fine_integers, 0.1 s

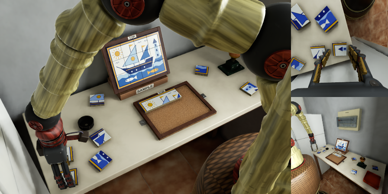R 379 448 861, 0 0 -100, -98 22 0, 68. Camera -139 424 1663, 63 -30 -72, -43 -90 0
37899,44780,86140,19612,-24503,-30,6773

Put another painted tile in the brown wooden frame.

37931,44773,85470,19613,-24506,-43,6774
